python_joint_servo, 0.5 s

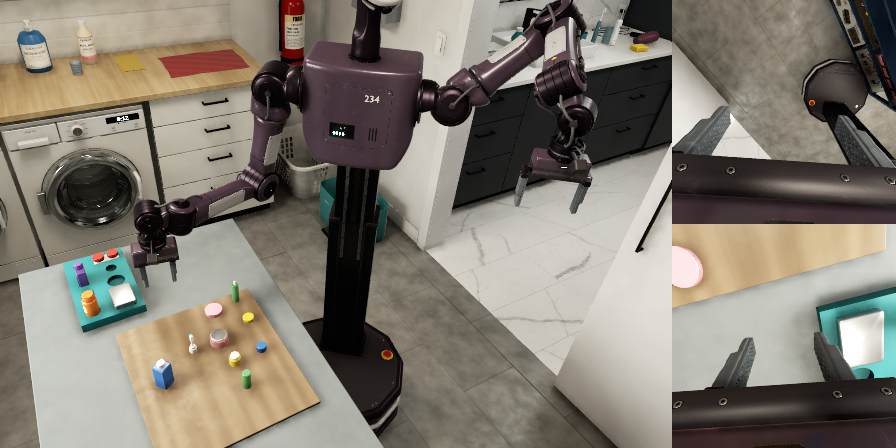R joints -1 7 28 98 33 -102 89, 372 -468 95, 0 -1 -100, 51 -86 1, 61. L joints 22 135 -16 120 -77 41 109, 308 451 451, 0 0 -100, 0 -100 0, 110. Torso joints 912. Base. Camera 1331 112 1085, -79 -10 -60, -16 99 5
right.servo_j([-0.018, 0.126, 0.492, 1.709, 0.572, -1.781, 1.549])
right.gripper.move(0.061)
left.servo_j([0.390, 2.356, -0.285, 2.093, -1.345, 0.718, 1.905])
left.gripper.move(0.110)
torso.move(0.912)
base.move(0.000, 0.000, 0.000)

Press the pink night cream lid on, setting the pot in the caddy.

right.servo_j([-0.146, 0.060, 0.199, 1.823, 0.664, -1.716, 1.747])
